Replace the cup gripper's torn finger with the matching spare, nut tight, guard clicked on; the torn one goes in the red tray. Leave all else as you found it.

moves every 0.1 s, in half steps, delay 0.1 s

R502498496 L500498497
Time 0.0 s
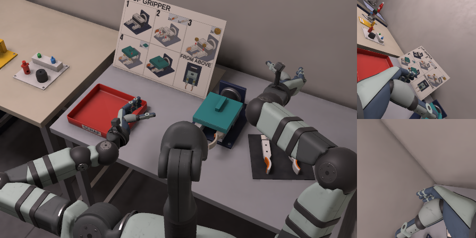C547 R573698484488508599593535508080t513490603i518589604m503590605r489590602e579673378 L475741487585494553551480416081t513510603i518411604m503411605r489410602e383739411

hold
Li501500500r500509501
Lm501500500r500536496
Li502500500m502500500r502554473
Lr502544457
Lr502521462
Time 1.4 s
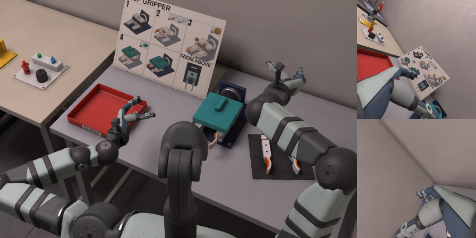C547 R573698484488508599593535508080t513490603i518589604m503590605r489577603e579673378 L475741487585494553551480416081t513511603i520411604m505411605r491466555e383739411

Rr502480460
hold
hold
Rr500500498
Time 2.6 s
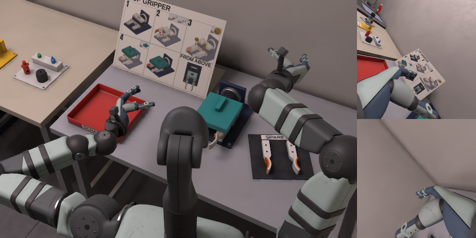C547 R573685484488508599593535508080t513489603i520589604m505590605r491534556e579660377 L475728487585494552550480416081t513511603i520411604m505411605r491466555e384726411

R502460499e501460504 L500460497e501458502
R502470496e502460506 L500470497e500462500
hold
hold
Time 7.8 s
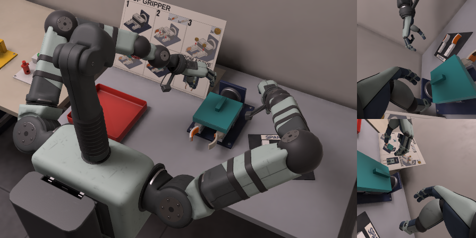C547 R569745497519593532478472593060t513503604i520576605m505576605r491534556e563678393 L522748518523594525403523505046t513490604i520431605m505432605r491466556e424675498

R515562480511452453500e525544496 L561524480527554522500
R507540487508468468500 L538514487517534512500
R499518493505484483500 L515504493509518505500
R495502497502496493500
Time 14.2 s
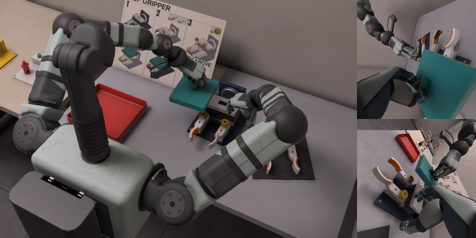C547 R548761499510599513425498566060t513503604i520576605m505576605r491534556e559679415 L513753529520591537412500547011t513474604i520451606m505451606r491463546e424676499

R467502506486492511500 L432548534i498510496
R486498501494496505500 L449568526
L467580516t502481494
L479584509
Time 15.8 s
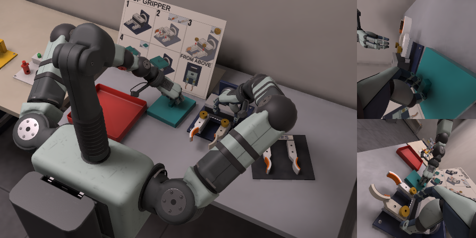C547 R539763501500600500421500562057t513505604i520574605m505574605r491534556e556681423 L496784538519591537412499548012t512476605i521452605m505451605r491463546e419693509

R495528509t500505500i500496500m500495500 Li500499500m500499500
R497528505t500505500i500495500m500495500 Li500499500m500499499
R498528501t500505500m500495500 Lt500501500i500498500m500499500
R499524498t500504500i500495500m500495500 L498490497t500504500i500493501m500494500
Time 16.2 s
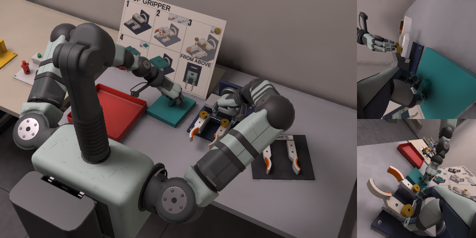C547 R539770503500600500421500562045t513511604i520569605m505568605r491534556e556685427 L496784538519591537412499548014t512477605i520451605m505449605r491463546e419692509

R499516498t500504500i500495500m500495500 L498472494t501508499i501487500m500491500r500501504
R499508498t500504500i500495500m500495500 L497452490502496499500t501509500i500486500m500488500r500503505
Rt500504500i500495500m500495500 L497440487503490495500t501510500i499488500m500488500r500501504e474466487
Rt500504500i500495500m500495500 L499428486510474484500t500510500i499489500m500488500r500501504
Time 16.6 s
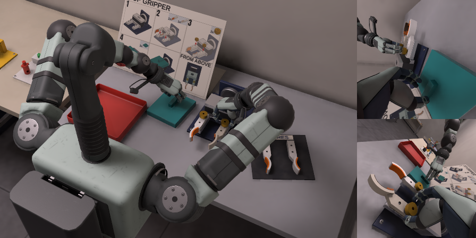C547 R539773503500600500421500562034t513516604i520563605m505562605r491534556e556687428 L496777536519591538411499546034t512485604i521438605m505439605r491465550e418688507

R498498497t500504500i500495500m500495500 L501416482517454471500t500510500i499490500m500489500r500501504
Rt500504500i500495500m500495500 L501420482519448467500t500506500m500493500r500501504
Rt500499500i500494500m500495500 L500436484514460473500
Ri500494500m500495500 L501462492509478483500
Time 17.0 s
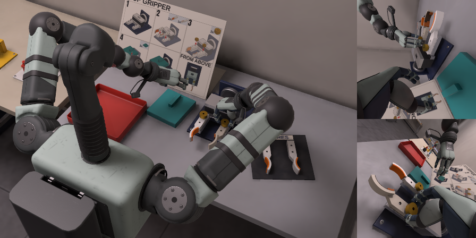C547 R539773503500600500421500562025t512518605i520557606m505556605r491534556e556687428 L496761534521581554403514518056t512495605i520427605m505427605r491466555e409679503

Ri500494500m500499500 L500484497505490493500
R499500498500484500500t500505499i500498499m500498499 L499496498502498499500
R500500497500458500500t501514498i499495498m500495498r500500498
R500500497500438500500t501520495i499492497m500492496
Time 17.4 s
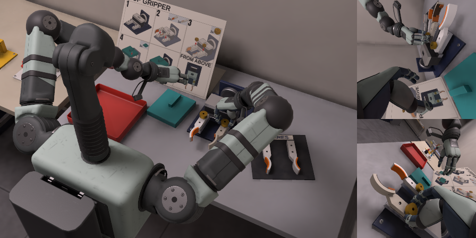C547 R538773503500600500416500555023t513518604i520554606m505554605r491534556e556687429 L496757533522579558402518511057t512496605i520426605m505426605r491466555e408677501

R500498500500430500500t500515497m500493497r500500497
R500498500500430500500t500516496i499491497m500492497
R500498500500430500500t500514496m500493497r500500498
R502498499502446499500t500516496i498490497m500492497r500500498
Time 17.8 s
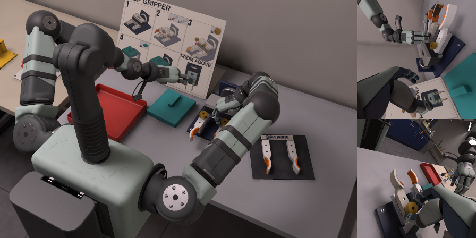C547 R538773503500600500400500507020t514520604i521554605m505553605r491534553e551692438 L496758533522579558402518512057t512496605i520426605m505426605r491466555e408677501

R502498499502474499500t500518495i498489496m499490496r500500498
Rt499519494i498488496r500500498
R502498499500500500500r500500498
Rr500501498
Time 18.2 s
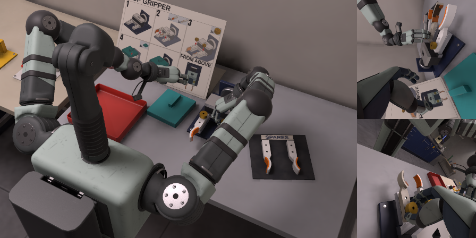C547 R538773502500600500401500488020t514521604i521554605m504553605r491534550e547696443 L496757533522579558402518512057t512496605i520426605m505426605r491466555e408677501

R500498500
hold
Rr500501498
L503500498
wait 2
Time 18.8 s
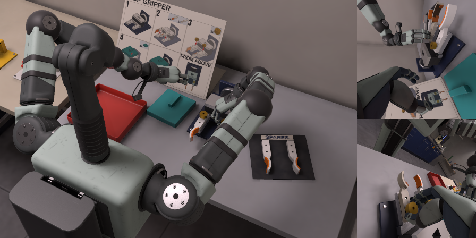C547 R538773502500600500401500488020t514521604i521554605m504553605r491535547e547696443 L496758533522579558402518512057t512496605i520426605m505426605r491466555e408677501

hold
R500500500t500509498i499494498m500495498
Rt500501500i500500501m500499500
Rt500499500i500501500m500501500
R499500498
R486502496t500499500i500500499m500501500
R475502494i500501500m500501500
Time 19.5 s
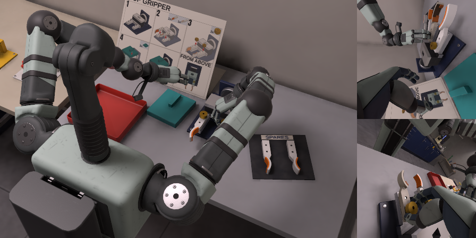C547 R538774503500600500401500488025t514518605i521556605m504554605r491535547e547695443 L497758533522579558402518512057t512496605i520426605m505426605r491466555e408677501

R473500501t499497500i500505500m500505500 L499498498
R476500509t499499499i499507500m500508500r500499504
R476500512500498500500t498503499i499506500r500498505
R472500507t498506499m501504500r500498505
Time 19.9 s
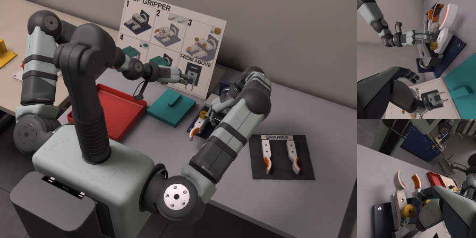C547 R535774504500600500401500488041t514507604i520561605m504560605r491535549e546695444 L497758533522579558402518512057t512496605i520426605m505426605r491466555e408677501

R472500497t498509500r500500505
R474498487t500511500
R481498479t503512500
R489498473t506511500r500500501
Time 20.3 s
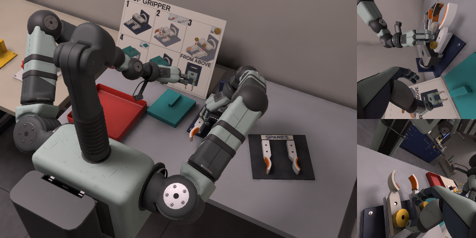C547 R530774504500600500401500487039t507511604i520563606m505563605r491534555e544694445 L497758534522579558402518512057t512496605i520426605m505426605r491466555e408677501

R500500472t508508500
R510500474t509503500
R518502481t508498501
R524502488t507494501
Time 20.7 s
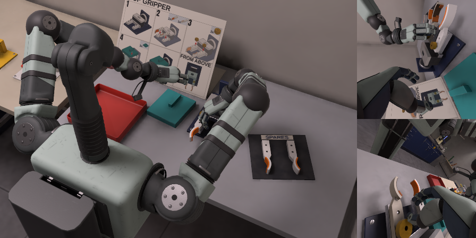C547 R529773500500600500401500487026t512524603i520563606m505563605r491534555e545690442 L496758533522579558402519512057t512496605i520426605m505426605r491466555e408677501

R527502499t504490502
R526502507t502487502
R520502515t497484502
R512502521t494484502
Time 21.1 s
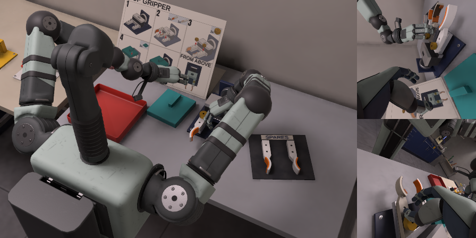C547 R534773499500600500401500487028t522522604i520563606m505563605r491534555e546692442 L497757533522579558402518512057t512496605i520426605m505426605r491466555e408677501

R500500523t492487501
R489498522t491492500
R480498513t490499500
R477496506t491503500
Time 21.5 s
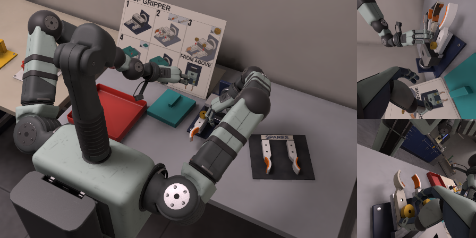C547 R534774504500600500401500488045t516505605i520563606m505563605r491534555e546695444 L497758533522579558402518512057t512496605i520426605m505426605r491466555e408677501

R476496496t494506500
R479498486t497508500
R485500481t501509500
R491500476t505510500
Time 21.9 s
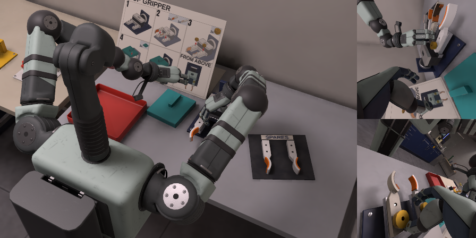C547 R530774504500600500401500487043t504507604i520563606m505563605r491534555e544694445 L497758533522579558402518512057t512496605i520426605m505426605r491466555e408677501

R499498473t508510500
R509500473t511508500
R520502477t513503500
R526502484t513497501
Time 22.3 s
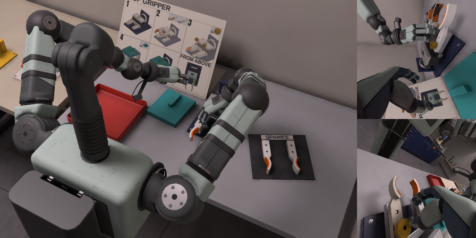C547 R529773500500600500401500486027t506523602i520563606m505563605r491534555e545690443 L496758533522579558402519512057t512496605i520426605m505426605r491466555e408677501

R530502496t511491502
R531504506t507487503
R524504514t502483503
R515504522t497482503
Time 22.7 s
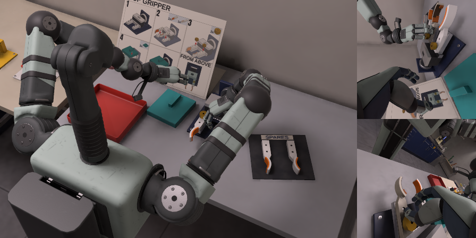C547 R534773499500600500401500487026t523524603i520563606m505563605r491534555e546691442 L497757533522579558402518512057t512496605i520426605m505426605r491466555e408677501

R502502522t492485501
R491498520t490491500
R480498513t489497500
R477498506t492502500
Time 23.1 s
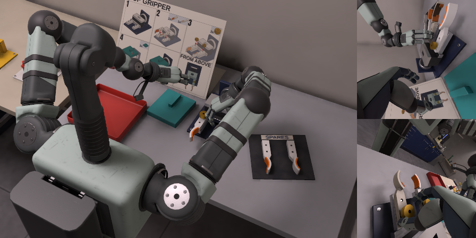C547 R534774504500600500401500488046t517504605i520563606m505563605r491534555e546695444 L497758533522579558402518512057t512496605i520426605m505426605r491466555e408677501

R476498496t494506500
R480498488t497509500
R484498480t500511500
R488498476t504513500
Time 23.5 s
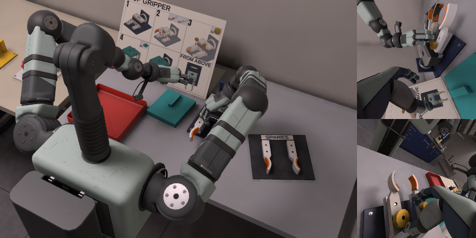C547 R530774504500600500401500487046t505504604i520563606m505563605r491534555e544694445 L497758533522579558402518512057t512496605i520426605m505426605r491466555e408677501

R498498471t508513500
R507500471t512511500
R520500477t514505501
R529502485t513499501
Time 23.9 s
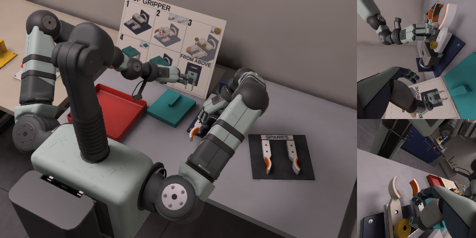C547 R529773500500600500401500486027t507523602i520563606m505563605r491534555e545690443 L496758533522579558402519512057t512496605i520426605m505426605r491466555e408677501

R532504495t510493502
R529504505t506488502
R522504515t501485503
R513504520t496484502
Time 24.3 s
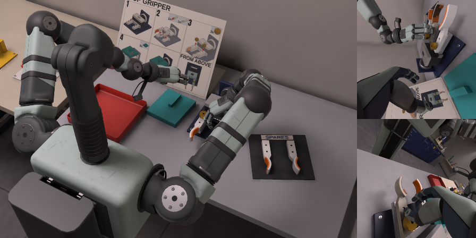C547 R534773499500600500401500487026t523524603i520563606m505563605r491534555e546691442 L497758533522579558402518512057t512496605i520426605m505426605r491466555e408677501

R502502522t495486502
R492498522t492490501
R481498515t491495500
R475498507t490501500
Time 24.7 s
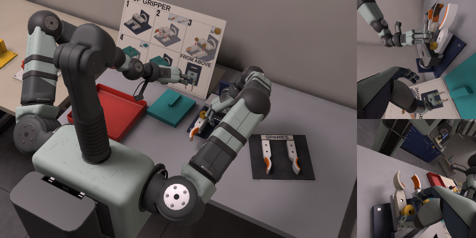C547 R534773504500600500401500488045t522505605i520563606m505563605r491534555e546695444 L497758533522579558402518512057t512496605i520426605m505426605r491466555e408677501

R475498497t489507500
R477498490t489512500
R481498482t494516500
R487498474t500517500
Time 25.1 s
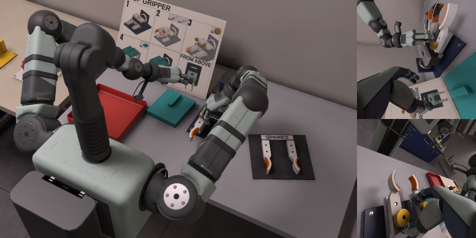C547 R530773504500600500401500487047t505503604i520563606m505563605r491534555e544693445 L497758533522579558402518512057t512496605i520426605m505426605r491466555e408677501

R498498471t505515500
R509500473t510511500
R519502479t512506500
R527502486t512499501
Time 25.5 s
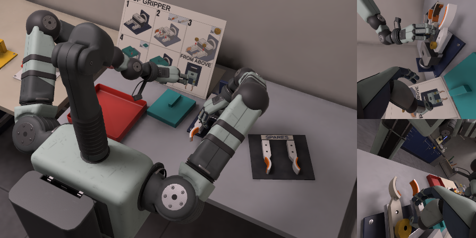C547 R529773500500600500401500486027t504524602i520563606m505563605r491534555e545690443 L496758533522579558402519512057t512496605i520426605m505426605r491466555e408677501

R529504495t511493502
R529504505t508487503
R526504513t504482503
R519506518t499478504
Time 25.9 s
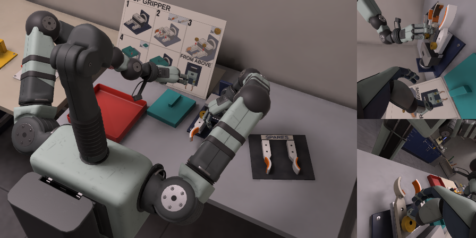C547 R533772499500600500401500487019t521531601i520563606m505563605r491534555e546691442 L496757533522579558402519512057t512496605i520426605m505426605r491466555e408677501

R512506516t495475503
Rt491476502
Rt489484500
Rt489496500
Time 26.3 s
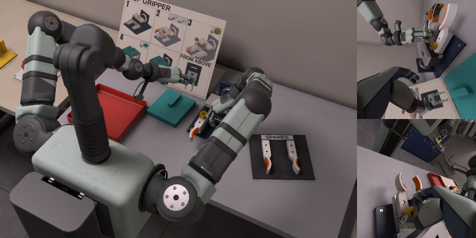C547 R535773502500600500401500488044t520506604i520563606m505563605r491534555e546694443 L497758534522579558402518512057t512496605i520426605m505426605r491466555e408677501

R498496494t494508501
Rt497512501
R501498494t500510500
R501498494t501510500
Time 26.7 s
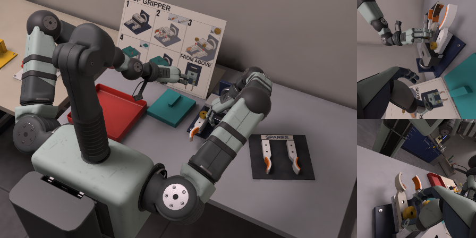C547 R535773502500600500401500488042t511508605i520563606m505563605r491534555e546694443 L497758533522579558402518512057t512496605i520426605m505426605r491466555e408677501

R498498494t502510499
Rt502511499
Rt502511499
Rt503512499
Rt503513499
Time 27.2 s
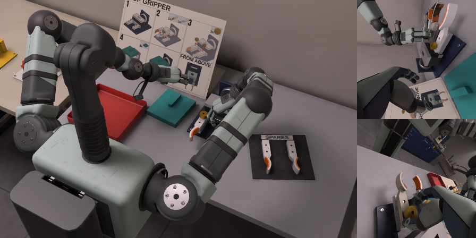C547 R536773502500600500401500488040t511510605i520563606m505563605r491534555e546693443 L497758533522579558402518512057t512496605i520426605m505426605r491466555e408677501

R490496503t504513498
R485496510t504514498
R476496509t503515498
R471496505t501516498
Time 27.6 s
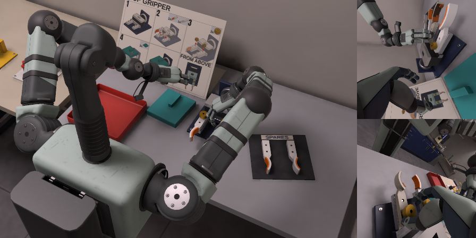C547 R535773503500600500401500488040t514510605i520563606m505563605r491534555e546694443 L497758533522579558402518512057t512496605i520426605m505426605r491466555e408677501

R468496498t501519498
R467496488t503520497
R474498477t508520497
R486496473t508510498
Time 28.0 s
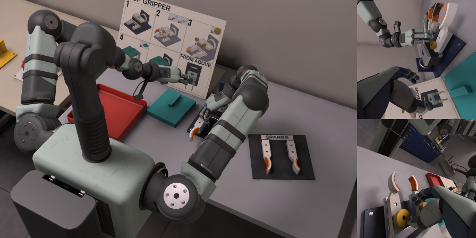C547 R530773503500600500401500487027t510523603i520563606m505563605r491534555e544693444 L497758534522579558402518512057t512496605i520426605m505426605r491466555e408677501

R491490482t502497501
R489484493t498489503
R492478499t497488502
R494472499500506500500
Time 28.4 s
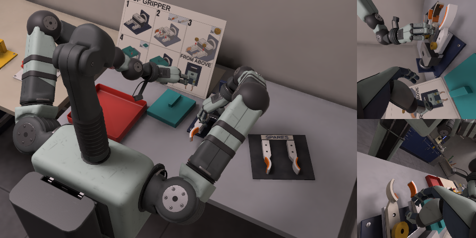C547 R528770500500600500401500487028t514522604i520563606m505563605r491534555e544689442 L497758533522579558402518512057t512496605i520426605m505426605r491466555e408677501

R503478498500536500500e526486469
R510492497500572500500
R515498496502592499500t500499500
R514498499502598499500
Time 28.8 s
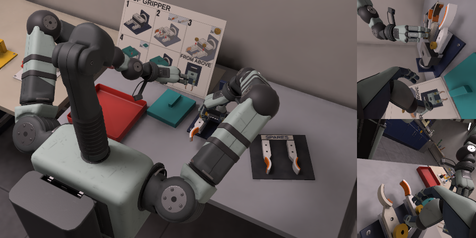C547 R529767501500600499403500524034t513516604i520563606m505563605r491534555e549685435 L497758533522579558402518512057t512496605i520426605m505426605r491466555e408677501

R513498500501596502500
R511498501501596502500
R511498501502596499500
R511498501502596499500e498482484
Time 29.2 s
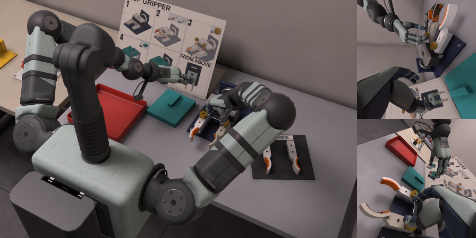C547 R532767501500600499443500582034t513516604i520563606m505563605r491534555e555680423 L497758533522579558402518512057t512496605i520426605m505426605r491466555e408677501

R513498500502596499500e486482501
R514496502502596499500e468478521
R514498502502596499500
R514496502502596499500
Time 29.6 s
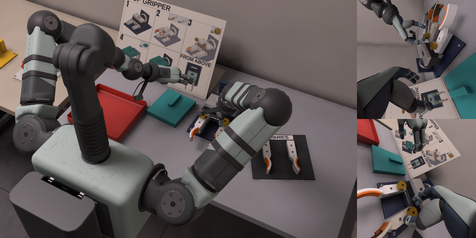C547 R535767501500600500511500599035t513516604i520563606m505563605r491534555e552675422 L497758533522579558402518512057t512496605i520426605m505426605r491466555e408677501

R512496503500596500500
R512496503500594500500
R510498500502576499500
R507498499502552499500
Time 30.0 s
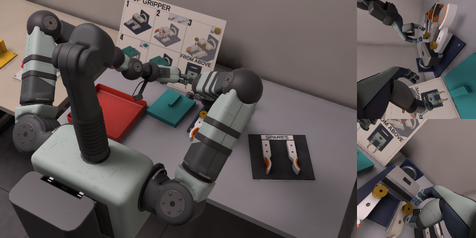C547 R538767502499600500571501570035t513516604i520563606m505563605r491534555e537672434 L497758533522579558402518512057t512496605i520426605m505426605r491466555e408677501

R504500499499528498500
hold
R499500496500502500500
hold
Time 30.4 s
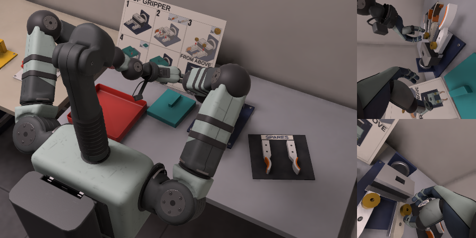C547 R539767502500600500583500556035t513516604i520563606m505563605r491534555e531673440 L497758533522579558402518512057t512496605i520426605m505426605r491466555e408677501

hold
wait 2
R500500500
R500500503
hold
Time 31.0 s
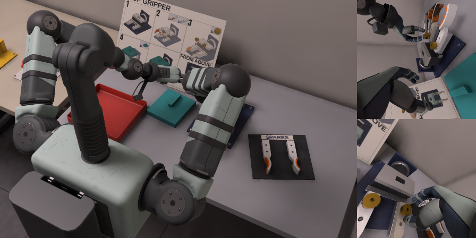C547 R538767502500600500583500556035t513516604i520563606m505563605r491534555e531673440 L497758533522579558402518512057t512496605i520426605m505426605r491466555e408677501

hold
R500504497
R500510497
R500518497
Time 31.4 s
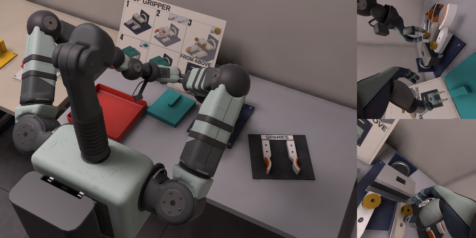C547 R538768502500600500583500556035t513516604i520563606m505563605r491534555e531673440 L497758533522579558402518512057t512496605i520426605m505426605r491466555e408677501

R500522497
R500520497
R502512499
hold
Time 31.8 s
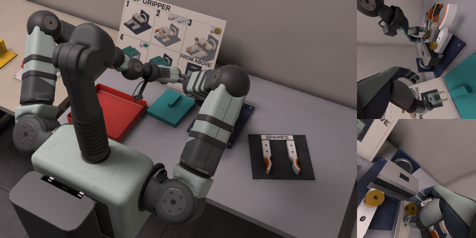C547 R538772502500600500583500556035t513516604i520563606m505563605r491534555e531675442 L497758533522579558402518512057t512496605i520426605m505426605r491466555e408677501

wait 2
R499500496t500503500i500496500m500496500
Rt500505500i500494500m500495500
R500500497m500495500
Rt500504500i500494500m500494500
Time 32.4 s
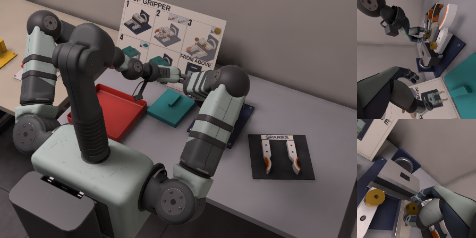C547 R539772502500600500583500556029t513518604i520560606m505560605r491534555e531676442 L497758533522579558402518512057t512496605i520426605m505426605r491466555e408677501

Rt500499500i500494500m500495500
Ri500494500m500494500
R499500498t500504499i500497499m500498499
R498500497500494500500t501513498i499495498m500496498r500500498
